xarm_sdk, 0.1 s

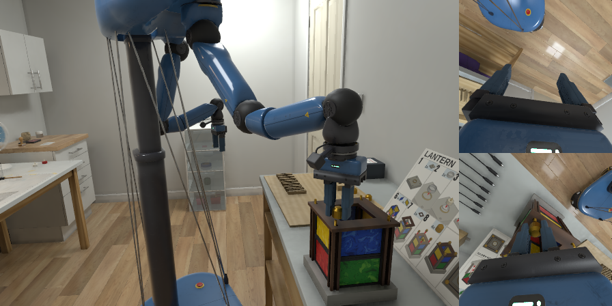R 184 -789 220, 1 0 -100, -50 87 0, 24. L 271 244 148, 0 0 -100, 0 100 0, 94. Base. Camera -248 -1283 512, 34 91 -24, 93 -36 -5
right.set_servo_cartesian([183.5, -788.6, 219.6, -179.9, 0.3, -150.3])
right.set_gripper_position(220)
left.set_servo_cartesian([270.9, 243.8, 148.1, -179.9, 0.1, 179.7])
left.set_gripper_position(850)
base.move(0.0, 0.0, 0.0)

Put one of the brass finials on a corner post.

right.set_servo_cartesian([179.1, -790.8, 219.3, -180.3, 0.3, -150.8])
right.set_gripper_position(0)
left.set_servo_cartesian([270.8, 243.9, 148.1, -179.9, 0.1, 179.7])
base.move(0.1, 0.0, 0.0)
